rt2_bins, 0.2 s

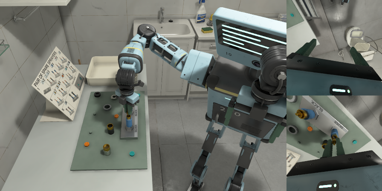R 305 -493 158, 0 0 -100, 11 99 0, 14. L 431 23 450, 0 0 -100, 0 100 0, 110. Base. Camera 931 -19 912, -65 -40 -64, -52 85 0

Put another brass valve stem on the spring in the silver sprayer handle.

0 128 129 127 129 128 129 230 128 128 128 128 128 128 0 128 128 128
